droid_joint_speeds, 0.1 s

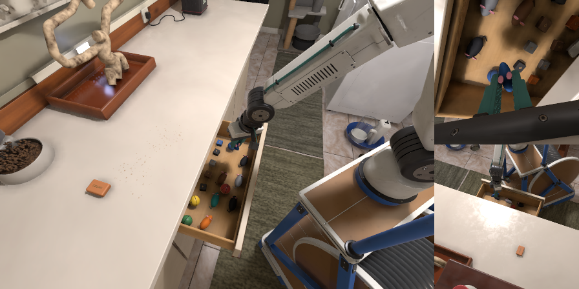R joints -49 20 123 -9 24 63, 597 364 881, 21 15 -97, 10 98 17, 17. Camera 227 644 1476, 53 -29 -80, -46 -89 1

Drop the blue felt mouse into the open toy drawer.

[0.01, 0.48, -0.10, -0.19, -0.37, 0.19, 1.00]
